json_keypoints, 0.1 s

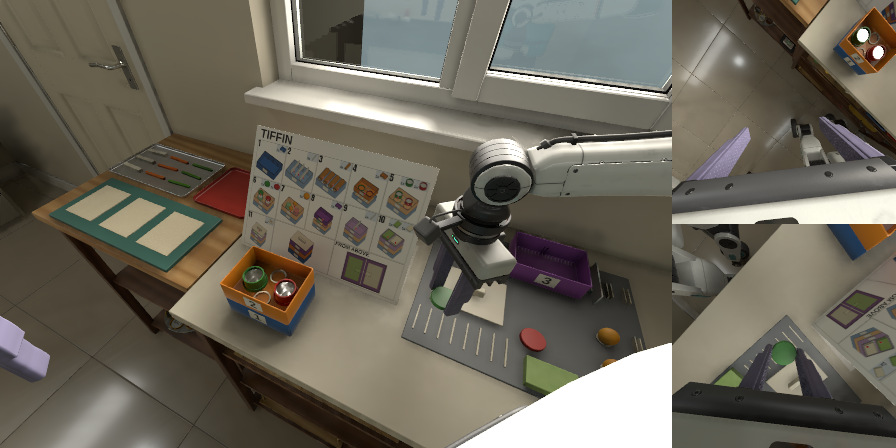R 335 -327 126, -1 -1 -100, 98 -18 0, 43. L 362 251 295, 0 0 -100, 0 -100 0, 128. Base. Head -24 44. Camera 145 -34 585, 66 -29 -70, -41 -91 0
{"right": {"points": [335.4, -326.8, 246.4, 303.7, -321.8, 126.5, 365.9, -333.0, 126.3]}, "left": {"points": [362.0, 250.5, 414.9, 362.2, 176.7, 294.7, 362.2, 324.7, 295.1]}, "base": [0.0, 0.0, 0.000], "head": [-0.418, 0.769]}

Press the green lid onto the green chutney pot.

{"right": {"points": [365.7, -285.7, 253.4, 339.4, -280.0, 133.4, 391.6, -290.8, 133.3]}, "left": {"points": [362.3, 251.1, 414.6, 362.3, 177.2, 294.6, 362.3, 325.2, 294.7]}, "base": [0.1, 0.0, 0.000], "head": [-0.416, 0.768]}
